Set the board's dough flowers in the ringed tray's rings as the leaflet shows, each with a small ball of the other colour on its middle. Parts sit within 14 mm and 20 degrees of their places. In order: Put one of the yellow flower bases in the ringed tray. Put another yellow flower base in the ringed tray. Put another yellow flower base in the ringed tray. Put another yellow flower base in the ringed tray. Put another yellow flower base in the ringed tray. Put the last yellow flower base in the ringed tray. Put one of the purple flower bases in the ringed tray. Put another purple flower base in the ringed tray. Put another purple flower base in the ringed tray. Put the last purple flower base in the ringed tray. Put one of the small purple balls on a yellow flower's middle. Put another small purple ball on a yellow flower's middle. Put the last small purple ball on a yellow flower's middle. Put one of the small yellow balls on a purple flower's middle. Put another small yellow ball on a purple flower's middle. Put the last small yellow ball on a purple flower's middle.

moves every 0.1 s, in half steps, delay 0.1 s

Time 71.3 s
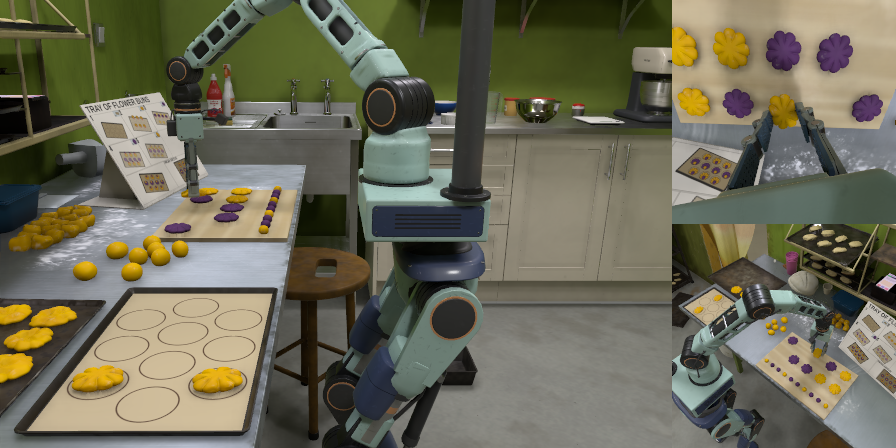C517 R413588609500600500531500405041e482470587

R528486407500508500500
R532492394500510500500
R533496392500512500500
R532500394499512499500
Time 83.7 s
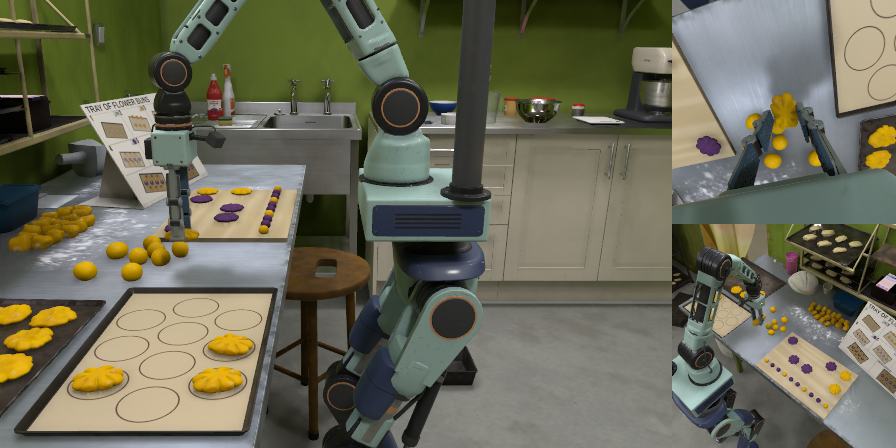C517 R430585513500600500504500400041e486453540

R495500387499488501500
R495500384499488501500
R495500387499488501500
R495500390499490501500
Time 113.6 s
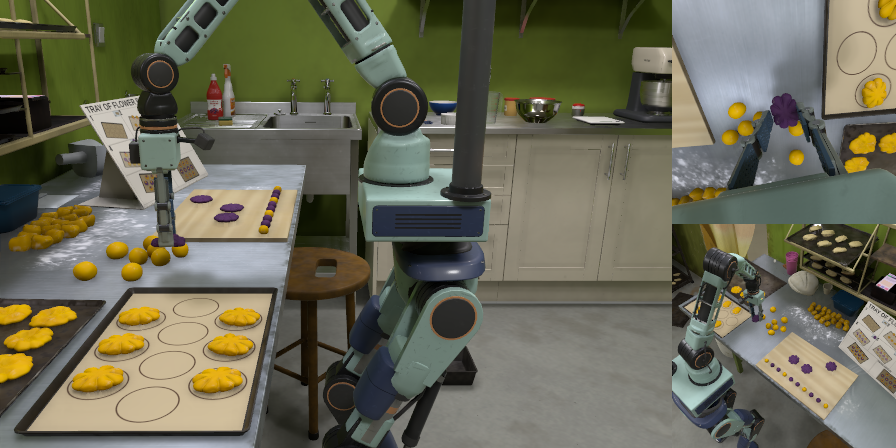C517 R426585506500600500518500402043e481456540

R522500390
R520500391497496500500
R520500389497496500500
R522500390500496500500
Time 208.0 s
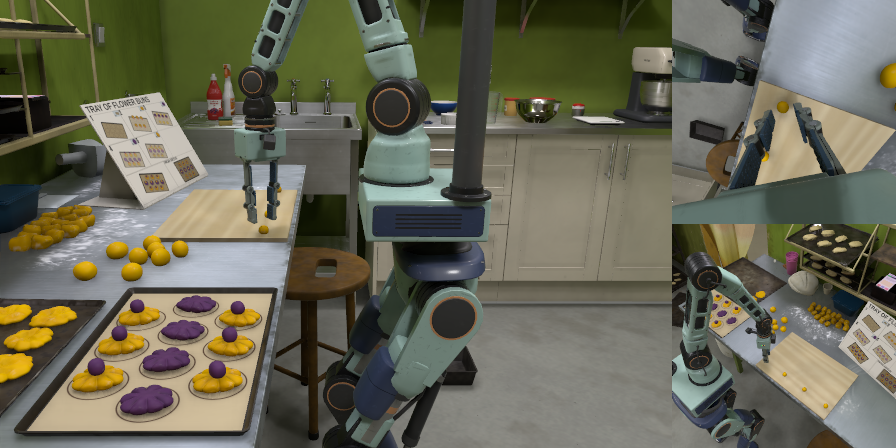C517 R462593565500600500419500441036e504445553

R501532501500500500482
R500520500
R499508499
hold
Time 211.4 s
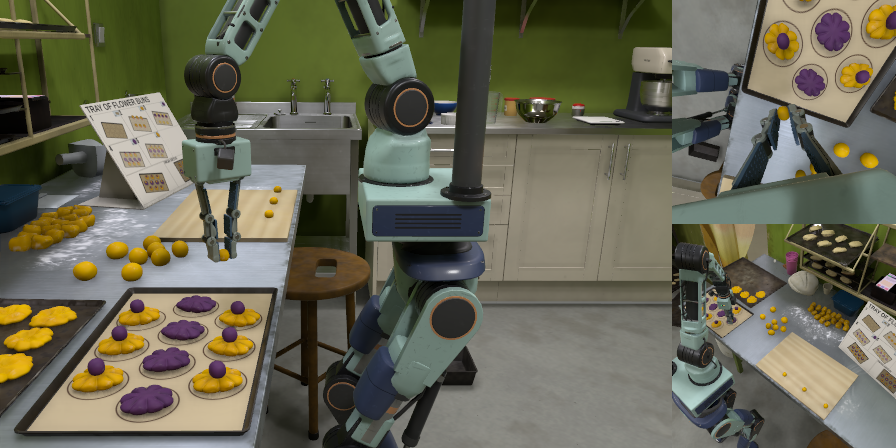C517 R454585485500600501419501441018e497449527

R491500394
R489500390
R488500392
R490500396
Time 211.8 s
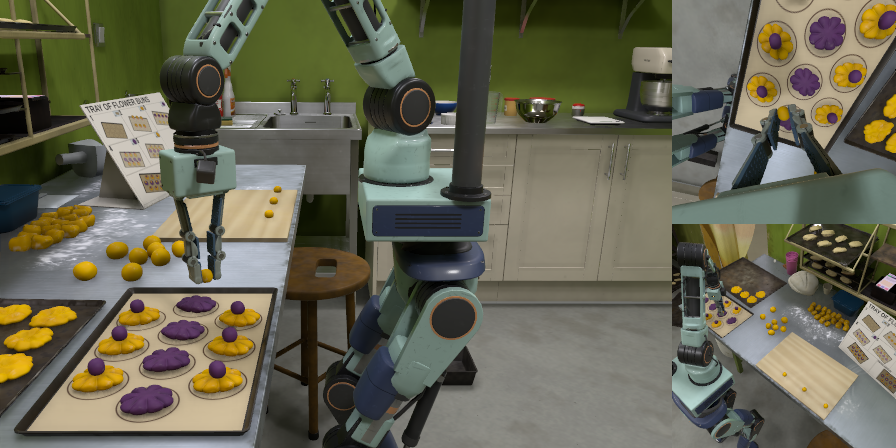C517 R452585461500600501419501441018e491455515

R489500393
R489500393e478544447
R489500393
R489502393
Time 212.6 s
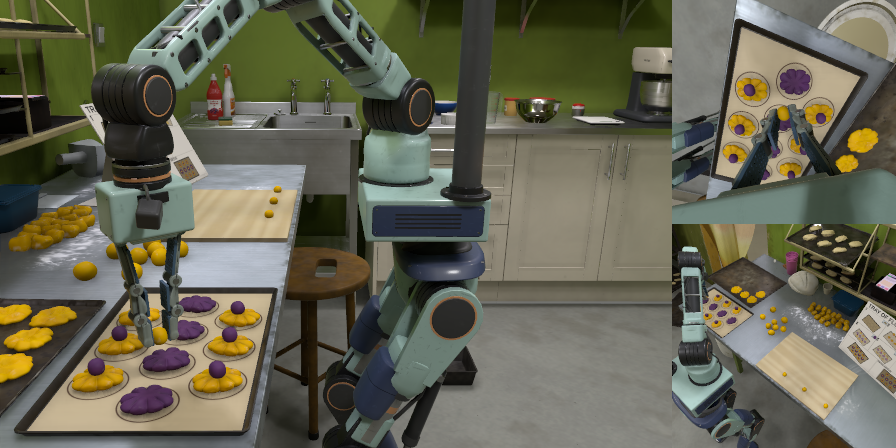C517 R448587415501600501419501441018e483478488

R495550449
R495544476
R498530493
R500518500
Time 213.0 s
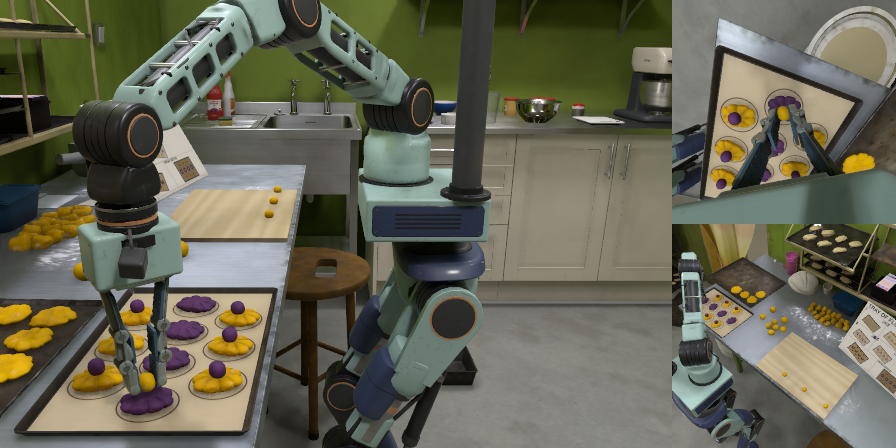C517 R447596406500600501419501441018e482491478

R500510500497500500514
hold
hold
hold
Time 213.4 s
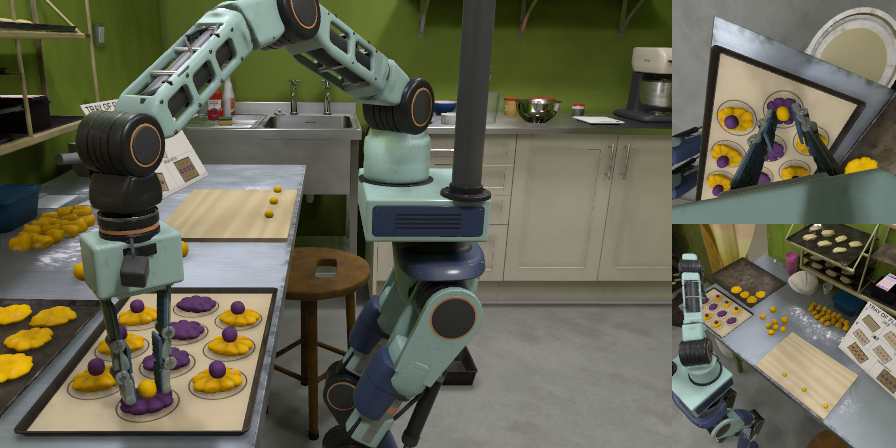C517 R447598406500600500419500441032e482492478

hold
hold
R500480500
R500458506
R503446535
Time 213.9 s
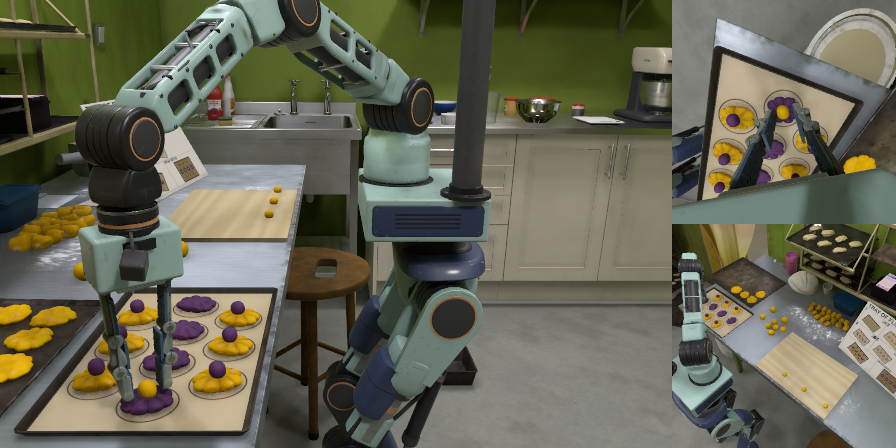C517 R447595406500600500419500441032e482491478

R504448566500500500504
R507462590e502422566
R508480604
R508492610
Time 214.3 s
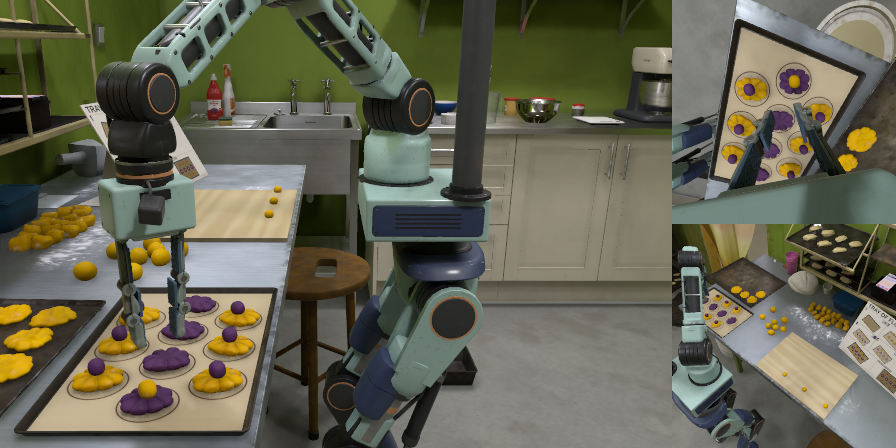C517 R448585421500600499419499441036e483476489

R509496609
R508500610
R506500609
R509500609
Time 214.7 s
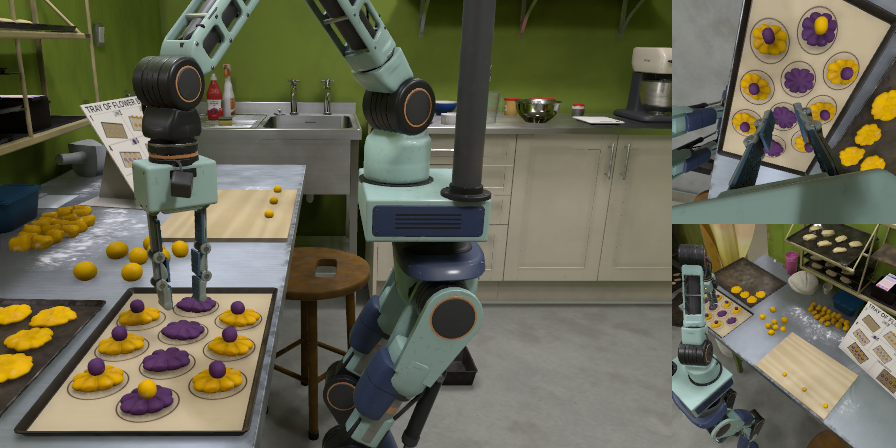C517 R450585445500600499419499441036e486463504

R509500611
R508500607503500500500
R508500607
R508500610e520474556
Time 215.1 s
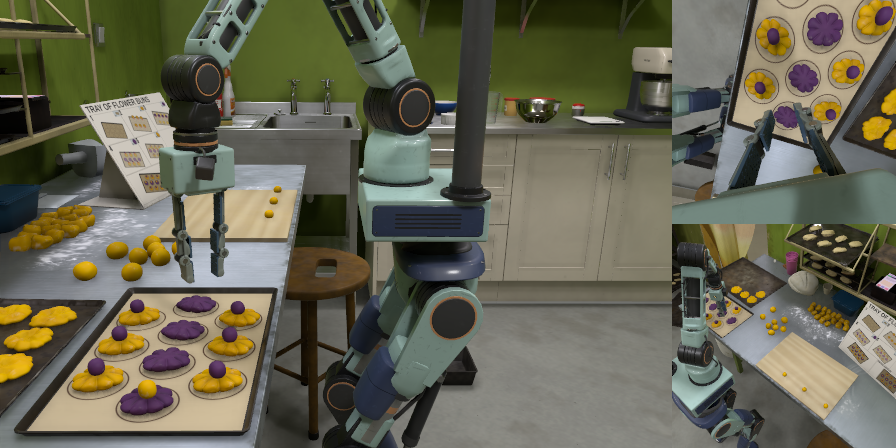C517 R452585469499600499419499441036e491454517

R508500613
R508500610
R508500607
R508500610
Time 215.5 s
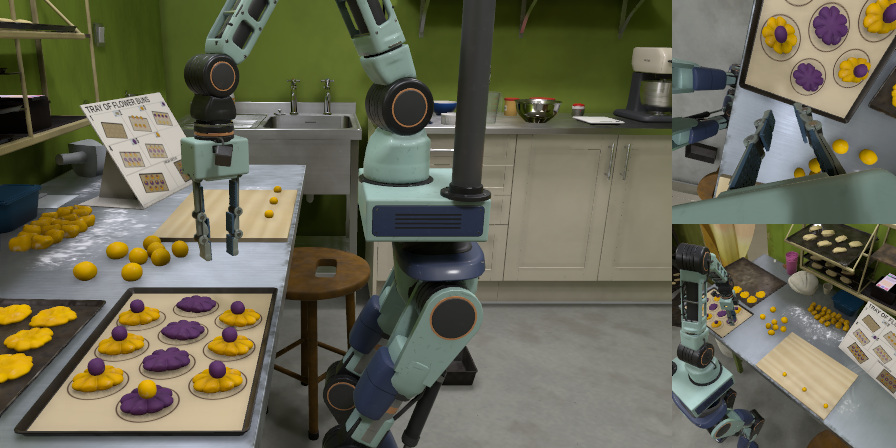C517 R453585493500600499419499441036e497448529

R509500611
R509500609
R508500610
R506500609
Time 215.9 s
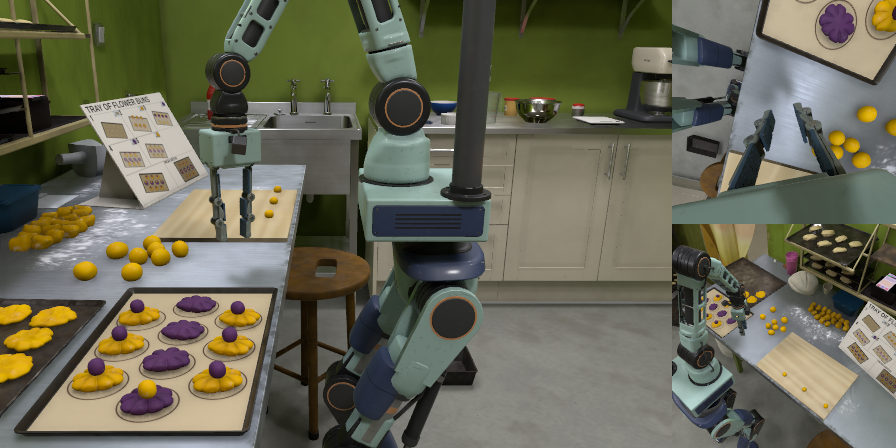C517 R455585517500600499419499441036e504445538

R508500610
R509502609
R508500610
R508500610
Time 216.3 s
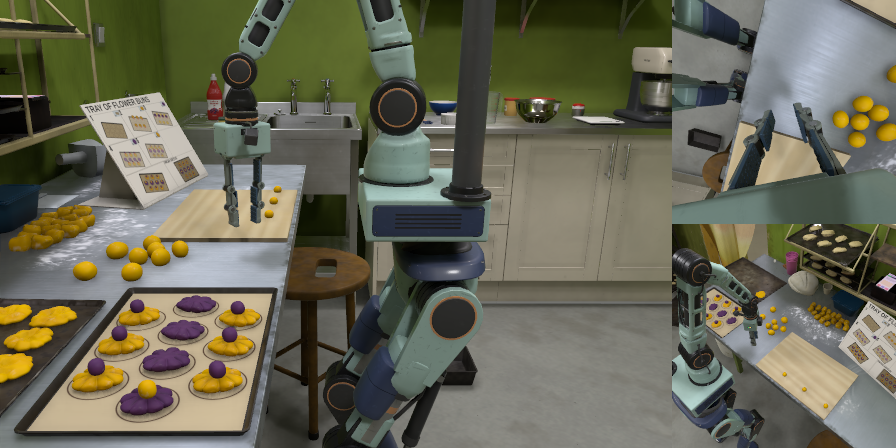C517 R457585541500600499419499441036e508443544

R509500611
R509500611
R508500610
R508502610
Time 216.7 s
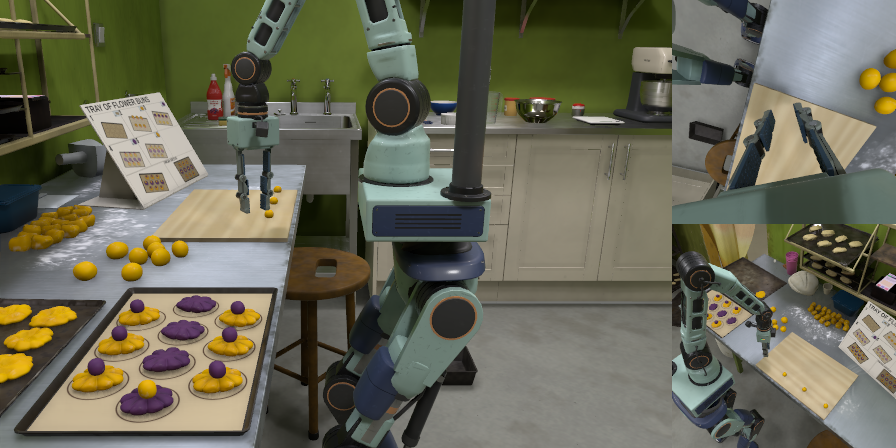C517 R459585565500600499419499441036e509444551

R508504610
R508508607e485512546
R506514600e482516549
R505522572e479516541
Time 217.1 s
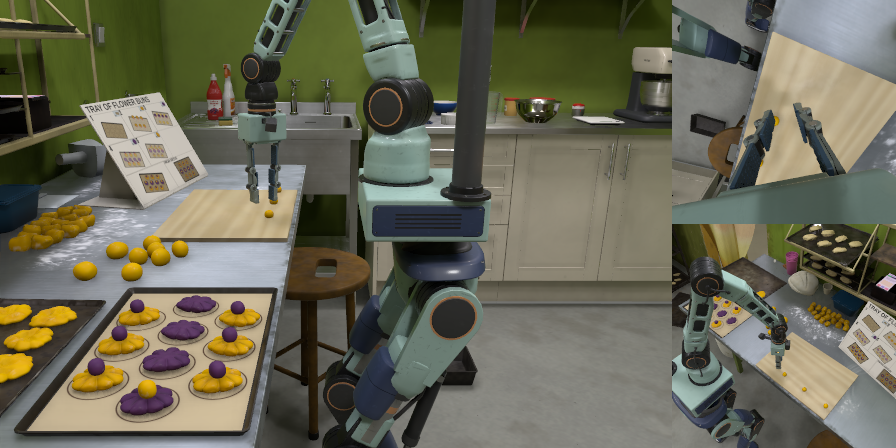C517 R460586589500600499419499441036e506446560

R503524541e480514528
R501516517e488508513
R500506506503500500500e496502502
Re500500497
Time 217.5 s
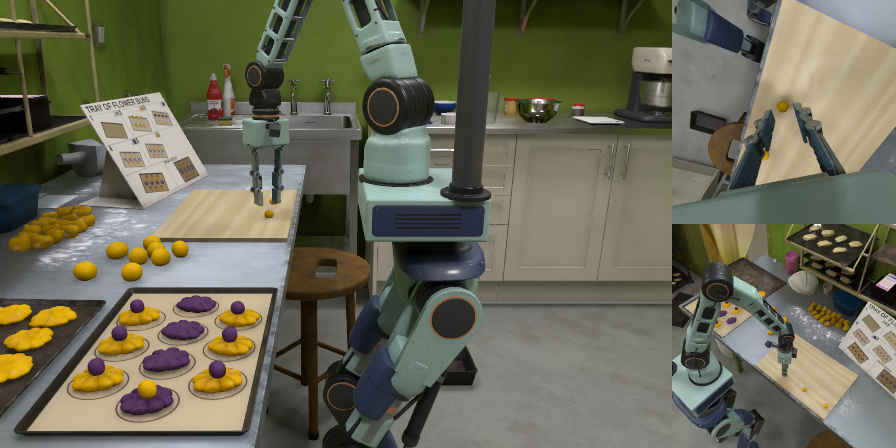C517 R461590597500600499419499441036e502449567

hold
R500502497
R500516497
R500532497
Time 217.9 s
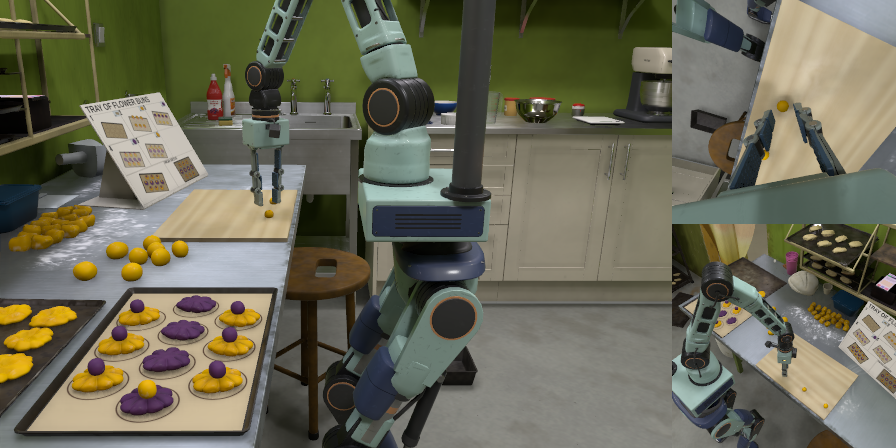C517 R461591597500600500419500441036e502449566

R500538500
R500532500500500500482
R500520500
R500510500
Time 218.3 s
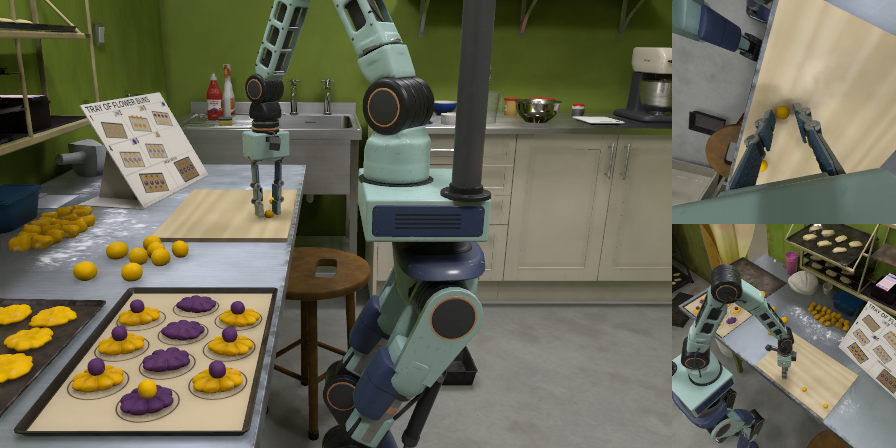C517 R461598596500600500419500441031e497452570

hold
R500500500
hold
hold
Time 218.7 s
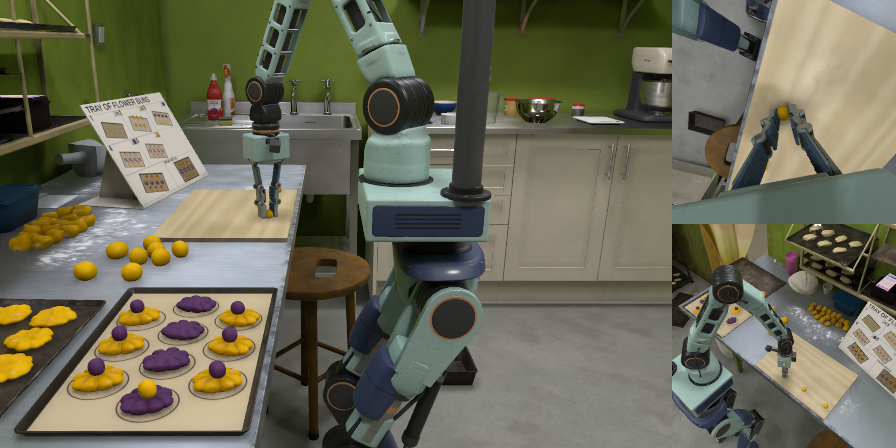C517 R461598596500600500419500441018e497452571

hold
R500498500
R500486500
R500472500
R500458500
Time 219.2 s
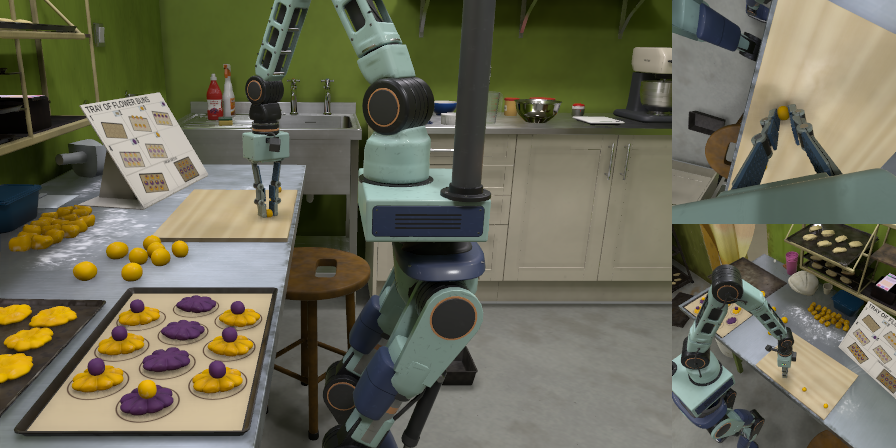C517 R461597596500600500419500441018e497452570

R500450500
R500466500
hold
hold
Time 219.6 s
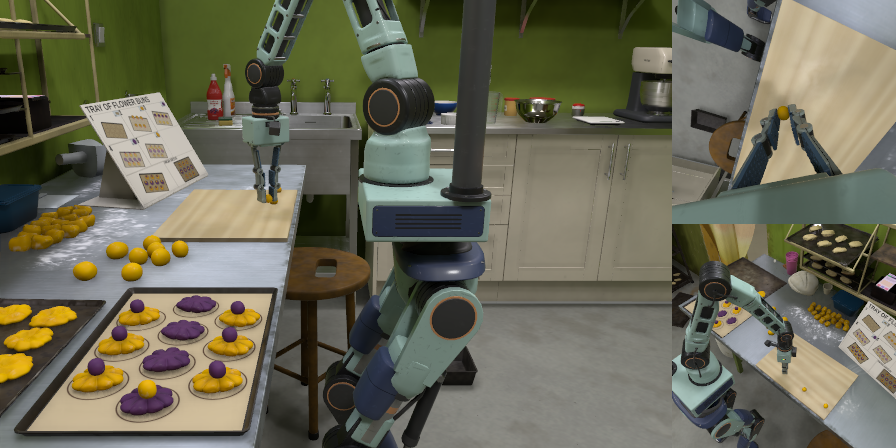C517 R461588596500600500419500441018e503448565

hold
hold
R499492483
R497484459
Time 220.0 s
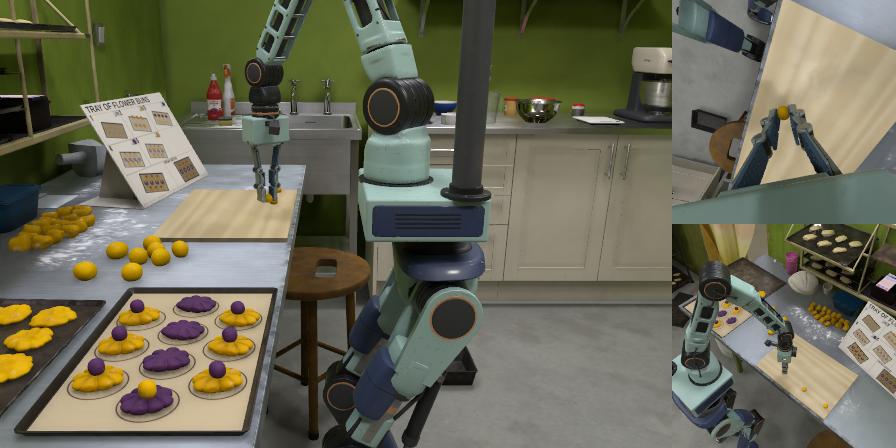C517 R461588596500600500419500441018e503448565

R492482428
R491488403
R489494390
R488498386
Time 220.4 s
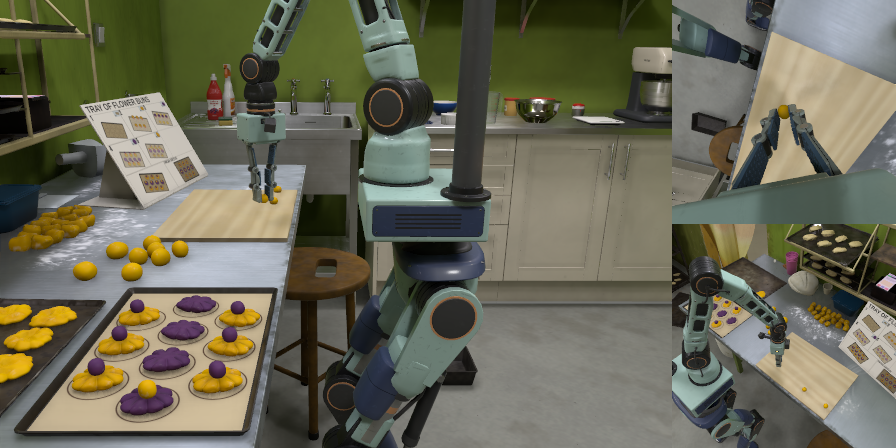C517 R460585582500600500419500441018e507445557

R489500387
R491500389
R489500390
R489500387
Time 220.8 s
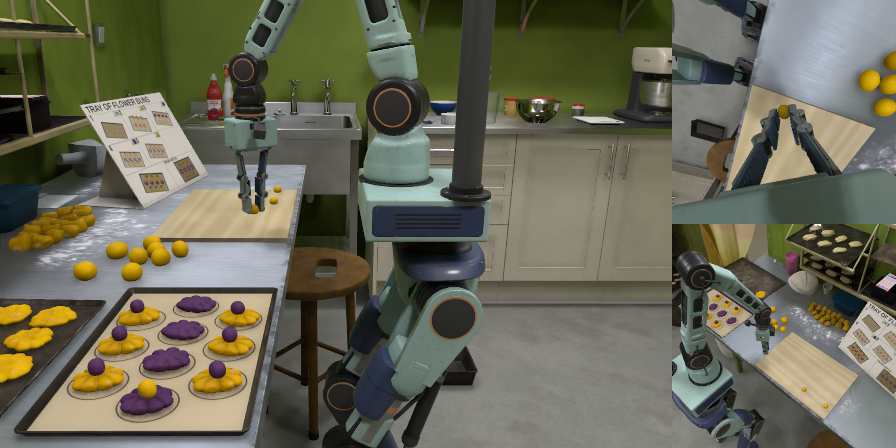C517 R457585558500600501419501441018e508444549

R489500387
R489500384
R489500390
R489500387
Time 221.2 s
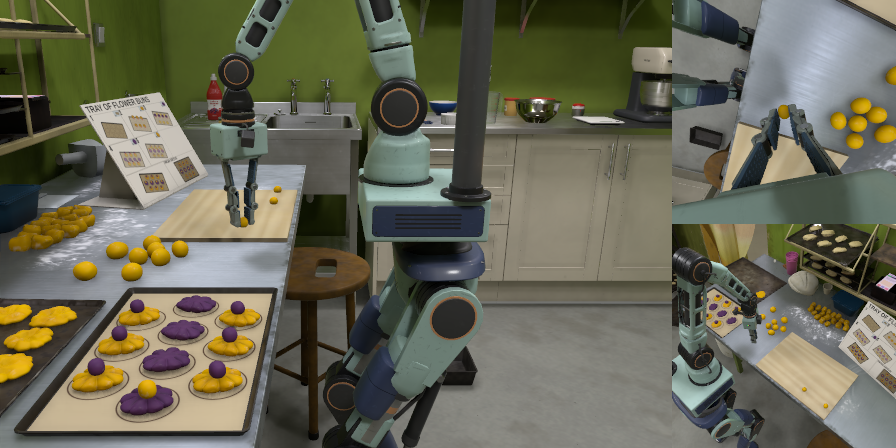C517 R455585533500600501419501441018e506444542

R489500387
R488500389
R488500389e467514470
R489500387
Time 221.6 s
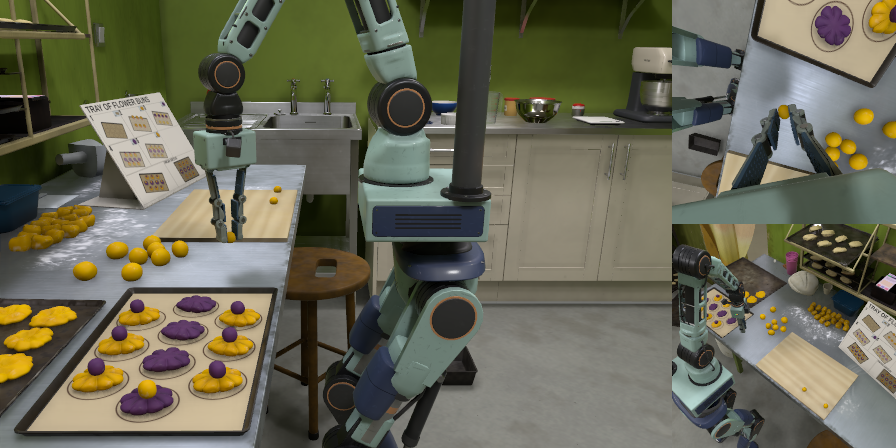C517 R453585509500600501419501441018e501446534

R489500390
R491500389
R490500386
R491500389
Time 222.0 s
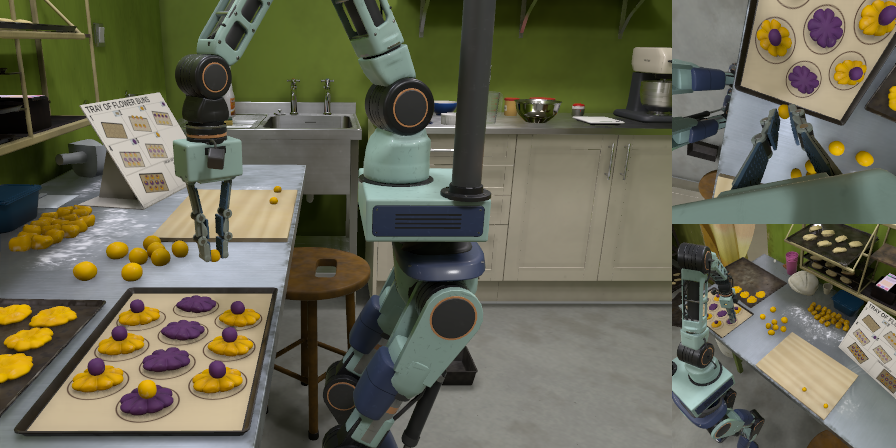C517 R451585484500600501419501441018e494450525

R489500387
R489500390
R489502390
R489504393
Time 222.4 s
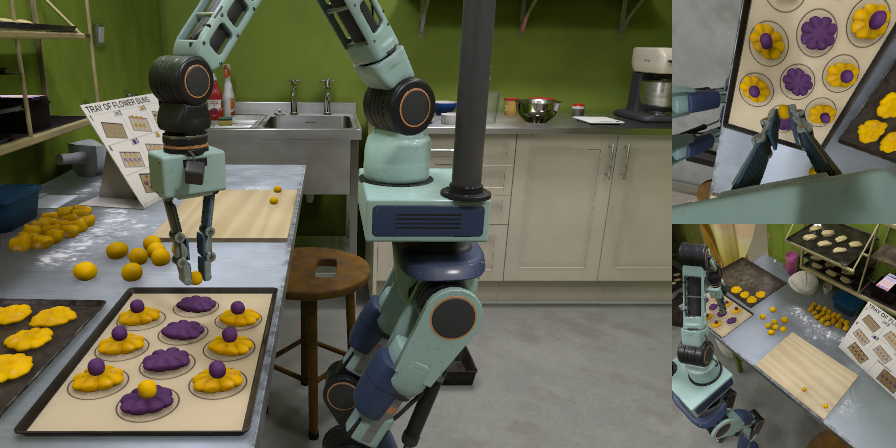C517 R449585460500600501419501441018e488457512

R489510390
R489518393
R492536414e475556447
R493550442
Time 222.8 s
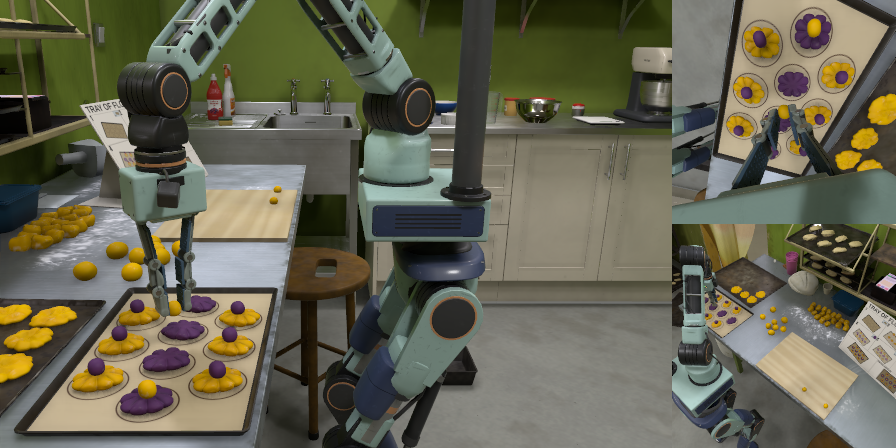C517 R447587436501600501419501441018e484468498

R496546472
R500534492
R500518503
R500510503497500500514
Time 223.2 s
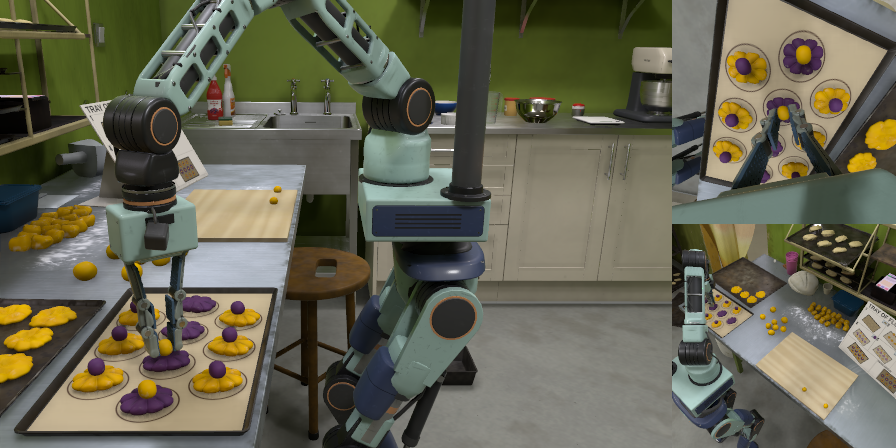C517 R446596428500600501419501441018e480477492

hold
hold
hold
hold
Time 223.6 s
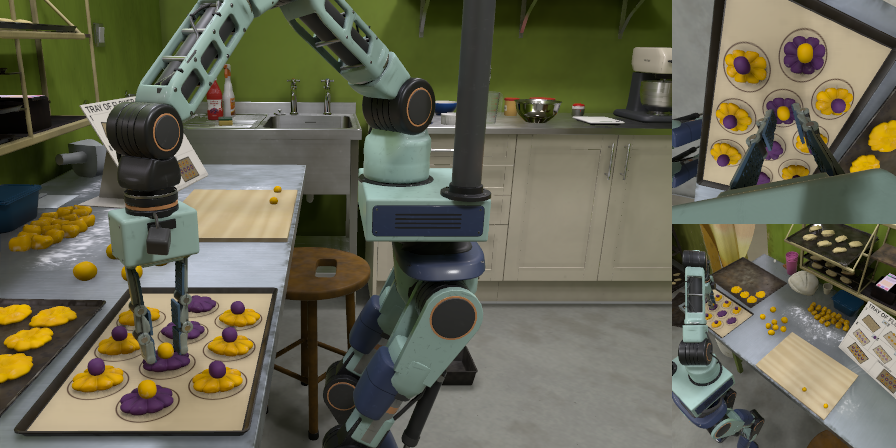C517 R446598429500600500419500441032e480477492

hold
R500480500
R500460506
R503446532
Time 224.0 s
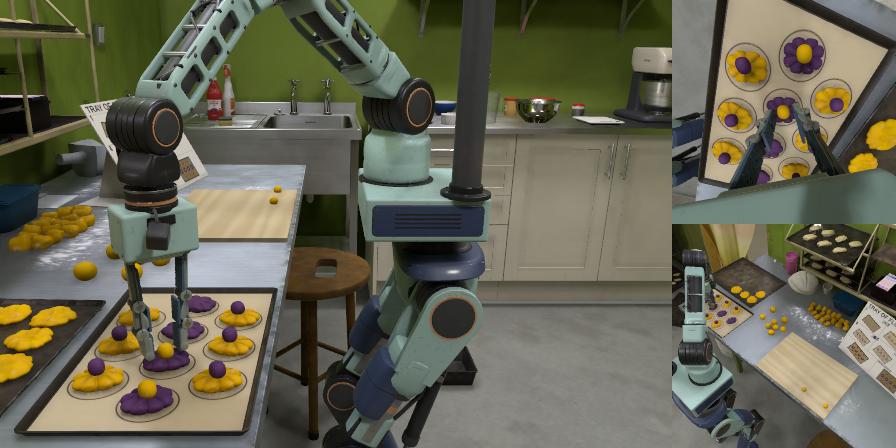C517 R446595428500600500419500441032e480476492

R504448564500500500504
R506462589
R508480604
R508492607
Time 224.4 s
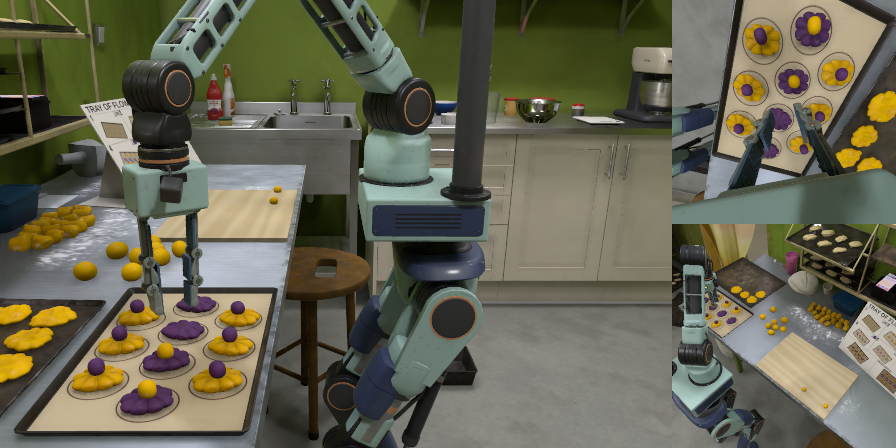C517 R447586444500600499419499441036e485465502

R508496607
R508500607
R508500607
R508500610503500500500
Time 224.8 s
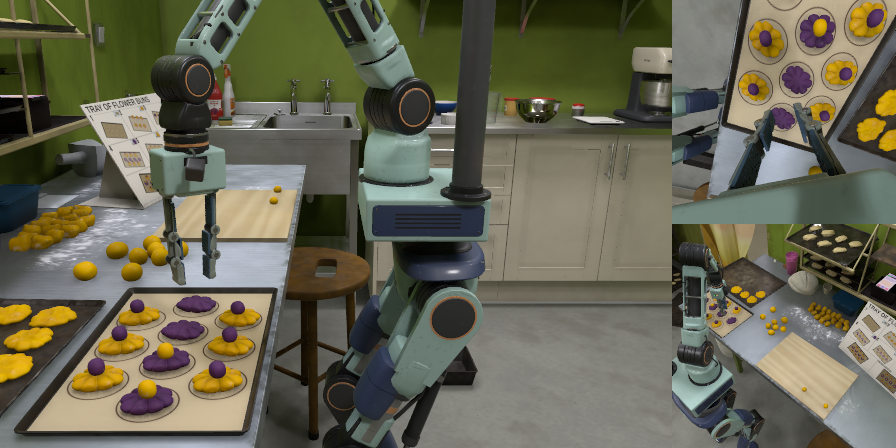C517 R449585467500600499419499441036e489455516

R508500607
R508502607e519480553
R508500607
R506500609
